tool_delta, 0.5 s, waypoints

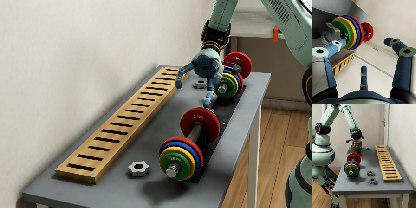R 98 471 1088, -27 40 -87, -31 -89 -32, 102, tips 0 -55 146, 53 30 147, -53 31 147. Base. Camera 635, -3 42 91, 100 6 0

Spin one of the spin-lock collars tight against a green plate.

R476457524499501499504t500494500i500500500m500500500 B500500500
